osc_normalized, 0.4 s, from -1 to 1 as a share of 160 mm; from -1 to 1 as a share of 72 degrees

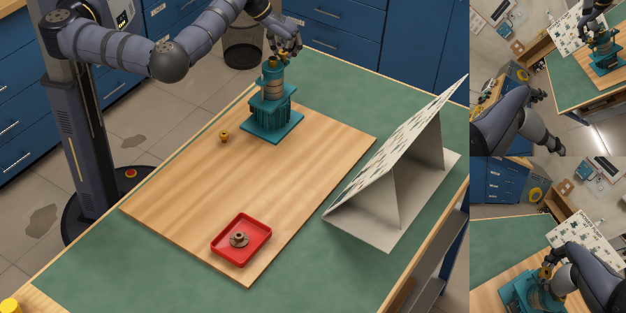R 579 18 236, -1 1 -100, 99 14 0, 19, tips 16 29 124, 24 63 125, 6 64 125, -10 42 56, -22 42 51. L 392 328 331, 0 0 -100, -99 17 0, 96, tips 15 12 123, 21 -106 124, 4 -106 125, -13 -107 122, -28 -104 102. Base. Camera 907 -1399 1261, -23 68 -70, 96 29 -3

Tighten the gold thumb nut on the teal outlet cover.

[-0.004, -0.002, -0.001, -0.005, -0.001, -0.664, 0.91, 0.000, 0.000, 0.000, 0.000, 0.000, 0.000, 0.000, 0.000, 0.000, 0.000, 0.000, 0.000, 0.000, 0.000, 0.000, 0.000, 0.000, 0.000, 0.000, 0.000, 0.000, -1.00, 0.000, 0.000, 0.000, 0.000, 0.000, 0.000, 0.000, 0.000, 0.000, 0.000, 0.000, 0.000, 0.000, 0.000, 0.000, 0.000, 0.000, 0.000]
